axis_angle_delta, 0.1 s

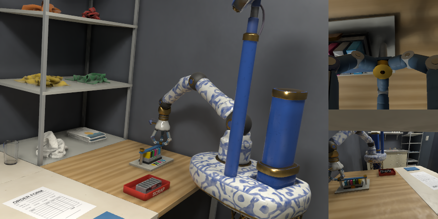R 648 -45 88, 0 1 -100, -22 -97 -1, 20, tips 0 -18 132, 15 8 132, -16 9 132. Base. Camera -920 1199 687, 77 -61 -19, -60 -79 10

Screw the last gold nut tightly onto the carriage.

position: -0.1 0.0 0.1; rotation: 0.00 0.00 -1.00 18.0; gripper: 0.5; thumb: 0.0 0.8 -0.5; index: -1.3 -0.4 -0.8; middle: 1.2 -0.8 -0.8
base: 0.0 0.0 0.0
